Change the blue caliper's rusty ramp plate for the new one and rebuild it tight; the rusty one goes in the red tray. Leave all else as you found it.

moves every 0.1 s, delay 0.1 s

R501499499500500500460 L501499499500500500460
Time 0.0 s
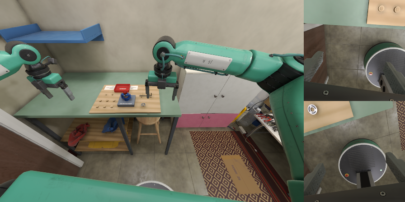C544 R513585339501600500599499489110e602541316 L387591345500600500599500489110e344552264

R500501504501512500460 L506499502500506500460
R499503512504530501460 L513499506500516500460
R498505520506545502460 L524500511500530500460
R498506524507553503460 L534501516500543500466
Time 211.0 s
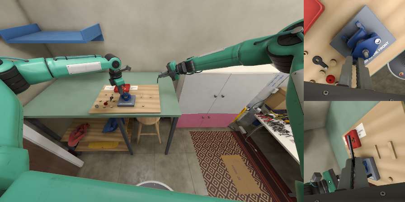C544 R515593405419550530547587483004e591521313 L449615382500600500538500408008e382545319

L501500499500563500500e502504502
L501500499500563500500
L501500499501563500500e501505502
L501500499501562500500
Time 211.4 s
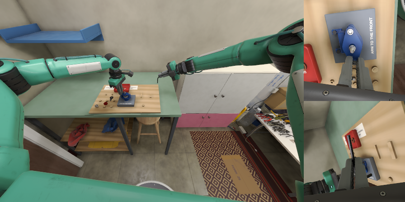C544 R515592405419550530547587483004e591520313 L449614382500600500451500413008e382547319

L501500499500563500500e502503502
L501500499500563500500
L501500499500563500500e502504502
L501500499500562500500
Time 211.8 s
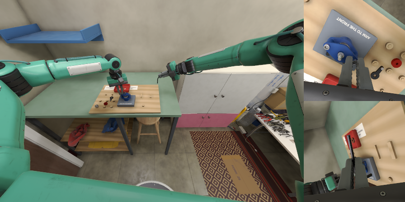C544 R515593405419550530547587483004e591520313 L449615382500600500401500484008e381548319

L500500499500558500500e502503502
L500500499500537500500
L500500499500515500500
hold
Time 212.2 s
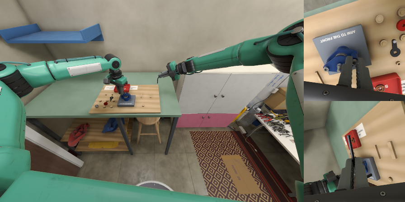C544 R515593405419550530547587483004e591520313 L449615382500600500412500548008e381549319

hold
L500500499500474500506
L500500499500449500500e503498502
L501499499500438500500
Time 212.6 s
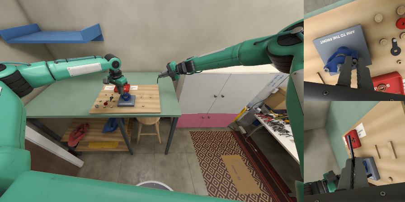C544 R515593405419550530547587483004e591520313 L449615382500600500404500528014e381549319

L501497499501438500500
L501498498500438500500e503498502
L501498499500437500500
L501498499500437500500e505496503
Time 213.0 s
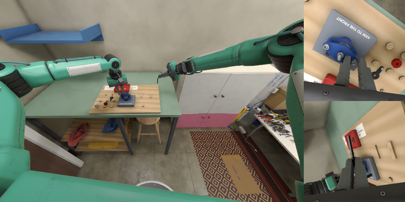C544 R515593405419550530547587483004e591520313 L449615382500600500418500443014e381548319

L501499499500437500500
L501499499500438500500e504495502
L501499499500438500500
L500498499500438500500e504495502
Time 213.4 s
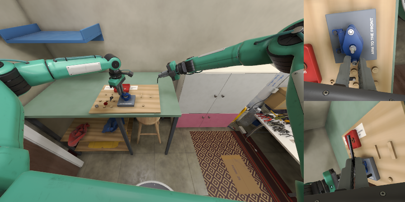C544 R515593405419550530547587483004e591520313 L450615382500600500494500400014e382545319

L501499498500437500500
L501499498500437500500e504496502
L501499499500437500500
L500498499500437500500e504495502
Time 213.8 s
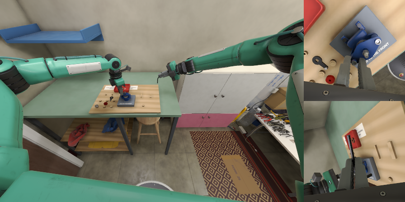C544 R515593405419550530547587483004e591520313 L450615382500600500575500433014e382543319

L500499499500438500500
L500499499500438500500e504496502
L501499499500438499500
L501498499500437499500e504494501
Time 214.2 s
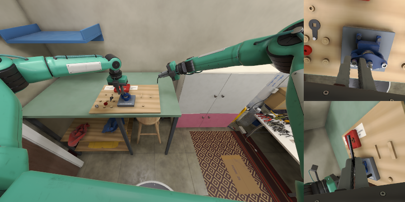C544 R515593405419550530547587483004e591520313 L449615382500600500599500517014e383542319

L500499498500437500500
L500498499500438500500
L501499499500438500500e504496502
L501499499500437500500
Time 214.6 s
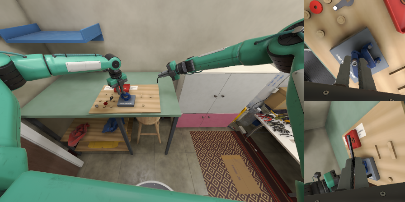C544 R515592405419550530547587483004e591520313 L449614382500600500548500588014e383539319

L501499499500442500500e506492502
L501499499500463500500
L501498499500485500500
hold
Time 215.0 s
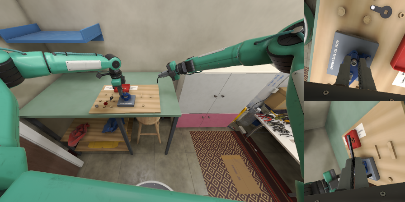C544 R515593405419550530547587483004e591520313 L450615382500600500484500599014e384537319

hold
L500499499501525500492
L500498499501550500500e500507502
L500499499500562500500
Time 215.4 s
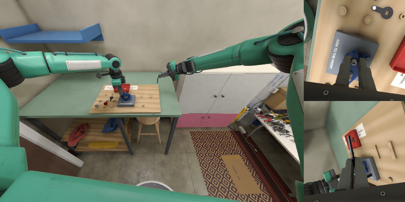C544 R515593405419550530547587483004e591520313 L450615382500600500506500600009e384538319

L500499499500562501500e501507503
L500498499501563500497
L500498499500562500500e501505502
L500499499500562500500
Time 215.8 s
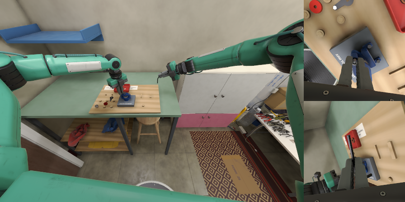C544 R515593405419550530547587483004e591521313 L449615382501600500582499558008e383541319

L500499499500562501500e502507503
L500499499501563500500e501505502
L500499499501563500500
L501499499500562500500
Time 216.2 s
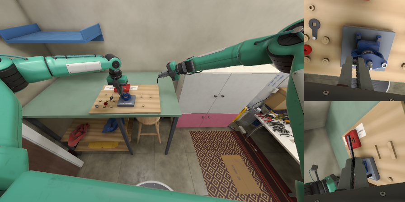C544 R515593405419550530547587483004e591520313 L449615382500600500596500472008e382543319

L501499499500563501500e503504503
L501499499500563500500
L501499499501562500500
L501499499501562500500e501506502
